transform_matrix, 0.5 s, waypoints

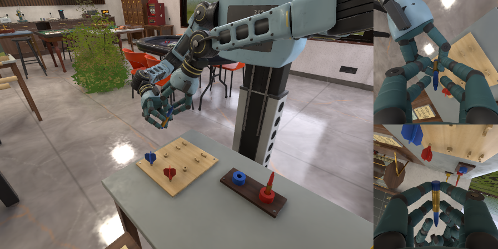R 488 -62 145, 25 90 -36, -94 14 -30, 8, tips 19 -11 131, 19 12 130, -19 12 130, -19 -11 131. L 464 -47 199, 23 -43 -87, -72 53 -45, 15, tips 19 16 131, 19 -16 131, -19 -16 131, -19 16 131. Base. Camera 828 403 487, -59 -61 -53, -71 70 -2
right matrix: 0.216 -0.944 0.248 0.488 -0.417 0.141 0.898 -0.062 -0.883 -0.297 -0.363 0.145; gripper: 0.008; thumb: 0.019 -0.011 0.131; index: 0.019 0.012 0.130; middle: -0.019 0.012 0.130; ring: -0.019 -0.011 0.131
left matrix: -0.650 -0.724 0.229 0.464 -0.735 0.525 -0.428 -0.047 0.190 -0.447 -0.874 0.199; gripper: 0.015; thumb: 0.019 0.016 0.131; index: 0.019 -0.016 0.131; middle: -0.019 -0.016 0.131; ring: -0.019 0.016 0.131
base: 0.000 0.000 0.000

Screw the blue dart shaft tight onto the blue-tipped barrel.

right matrix: 0.215 -0.944 0.248 0.488 -0.417 0.141 0.898 -0.062 -0.883 -0.297 -0.364 0.146; gripper: 0.000; thumb: 0.019 0.003 0.125; index: 0.019 -0.012 0.117; middle: -0.019 -0.012 0.116; ring: -0.019 0.013 0.117
left matrix: 0.463 -0.857 0.224 0.484 -0.750 -0.514 -0.417 -0.047 0.472 0.025 -0.881 0.205; middle: -0.019 -0.016 0.132
